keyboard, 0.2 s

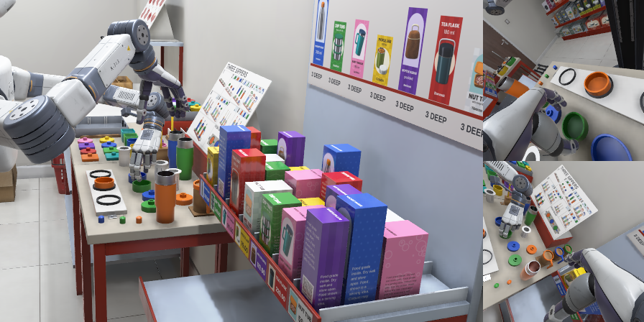R -189 307 1336, 0 100 0, 59 0 81, 96, tips 15 -12 123, 21 106 124, 4 106 125, -13 107 122, -28 104 102. L -284 565 1658, -1 100 -1, 19 1 98, 66, tips 15 -6 124, 24 -87 126, 6 -87 125, -10 -40 66, -21 -39 59. Base. Camera 1471, 1 29 96, 100 -5 0

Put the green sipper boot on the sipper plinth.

L> f2
